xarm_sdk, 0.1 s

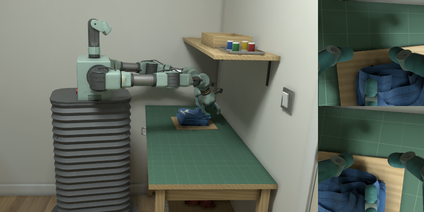R 750 2 100, 46 18 -87, -44 -80 -40, 51, tips 0 -34 146, 29 17 147, -29 17 146. L 762 133 101, 42 -27 -87, 27 -87 40, 52, tips 0 34 147, 30 -17 147, -29 -17 147. Base. Camera -7 -1765 672, 21 94 -28, 98 -22 3
right.set_servo_cartesian([749.8, 2.0, 100.4, -155.2, -17.1, -36.4])
right.set_gripper_position(308)
right.move_thumb(0.0, -34.0, 146.5)
right.move_index(29.0, 16.6, 146.7)
right.move_middle(-29.3, 16.9, 146.4)
left.set_servo_cartesian([761.6, 132.9, 100.5, 155.1, -17.3, 25.1])
left.set_gripper_position(313)
left.move_thumb(0.0, 34.4, 146.6)
left.move_index(29.7, -17.4, 146.8)
left.move_middle(-29.2, -16.6, 146.7)
base.move(0.0, 0.0, 0.0)

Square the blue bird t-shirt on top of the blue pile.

right.set_servo_cartesian([757.8, 1.5, 102.8, -154.3, -18.8, -36.7])
right.move_thumb(0.0, -33.8, 146.9)
right.move_index(29.7, 17.0, 146.8)
right.move_middle(-29.2, 17.4, 146.5)
left.set_servo_cartesian([770.6, 132.9, 102.8, 154.0, -18.9, 25.4])
left.set_gripper_position(311)
left.move_thumb(0.0, 34.9, 146.3)
left.move_index(29.2, -17.5, 146.3)
left.move_middle(-29.1, -16.5, 146.8)
base.move(-0.1, -0.1, 0.0)
